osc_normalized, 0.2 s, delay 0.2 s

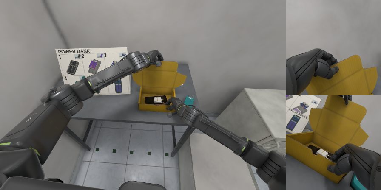R 548 -84 911, 24 34 -91, 96 6 28, 3, tips 13 27 104, 20 43 105, 5 42 105, -8 34 56, -18 33 50. L 682 -16 1107, 34 -49 -80, -91 4 -41, 0, tips 17 -36 101, 23 -47 105, 7 -44 103, -8 -36 47, -18 -34 44. Base. Head 7 50. Camera 130 9 1501, 63 8 -77, 12 -99 0

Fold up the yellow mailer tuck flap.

[0.000, 0.000, 0.000, 0.000, 0.000, 0.000, 1.00, 0.014, 0.086, -0.053, -0.012, -0.043, -0.024, -0.008, -0.039, -0.024, 0.000, 0.000, -0.006, 0.005, 0.000, -0.011, -0.033, -0.006, -0.008, -0.020, -0.208, 0.009, 1.00, 0.001, -0.007, -0.004, 0.000, 0.000, 0.000, 0.000, 0.000, 0.000, 0.000, 0.000, 0.000, -0.002, -0.006, -0.007, 0.000, 0.000, 0.000, 0.000, 0.000]
